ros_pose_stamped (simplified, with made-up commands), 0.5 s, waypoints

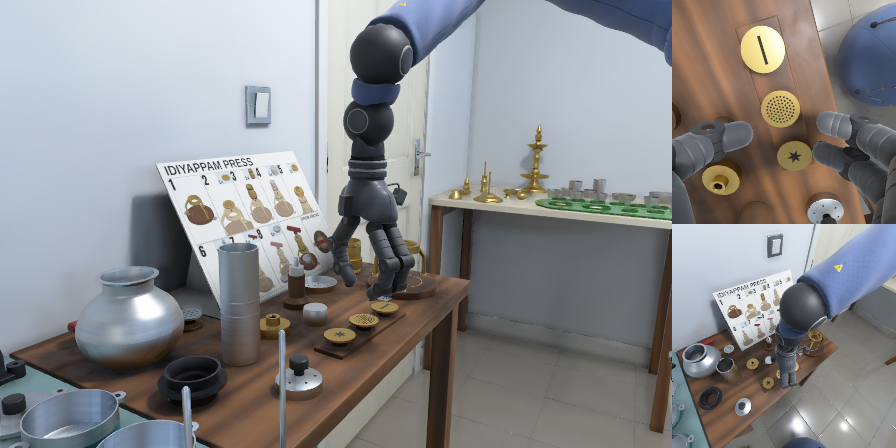R 597 -97 83, 0 1 -100, -95 31 0, 55, tips 0 -39 165, 15 38 166, -15 38 166. Base. Camera 183 575 355, 56 -80 -21, -82 -58 1
pose: {position: {x: 0.5967, y: -0.0973, z: 0.0825}, orientation: {x: -0.587, y: 0.809, z: 0.003, w: 0.000}}
gripper: {position: 0.0551}
thumb: {thumb_x: 0.0000, thumb_y: -0.0395, thumb_z: 0.1650}
index: {index_x: 0.0152, index_y: 0.0381, index_z: 0.1663}
middle: {middle_x: -0.0152, middle_y: 0.0381, middle_z: 0.1663}
base: {forward: 0.0000, left: 0.0000, turn_left: 0.000}

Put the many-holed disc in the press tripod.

pose: {position: {x: 0.5991, y: -0.1027, z: 0.0344}, orientation: {x: -0.585, y: 0.811, z: 0.003, w: 0.000}}
gripper: {position: 0.0562}
thumb: {thumb_x: 0.0000, thumb_y: -0.0400, thumb_z: 0.1649}
index: {index_x: 0.0152, index_y: 0.0384, index_z: 0.1665}
middle: {middle_x: -0.0152, middle_y: 0.0384, middle_z: 0.1665}
base: {forward: 0.0002, left: 0.0002, turn_left: 0.000}
